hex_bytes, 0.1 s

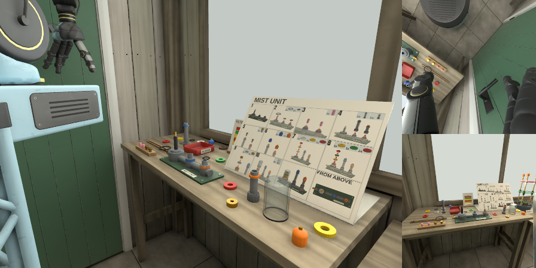R -542 -76 955, 0 100 0, -96 0 28, 152, tips 0 -93 176, 30 122 160, 0 90 178, -30 122 160. Camera 312, 0 23 97, 100 1 0

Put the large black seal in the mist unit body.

800800800800800800000800800800800800800800800800800800800
